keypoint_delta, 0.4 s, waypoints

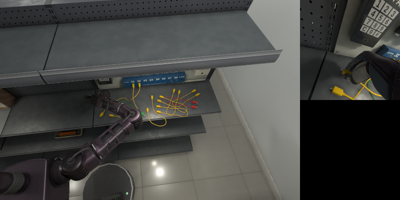R -335 900 544, -26 96 12, 33 -3 94, 9, tips 13 28 104, 18 50 106, 4 49 105, -11 44 102, -23 46 91. Base. Camera 2001, -1 87 50, 100 1 0

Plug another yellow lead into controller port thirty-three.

R526479485442471488443484465t501514496i500491497m500496498r500498499l500500500
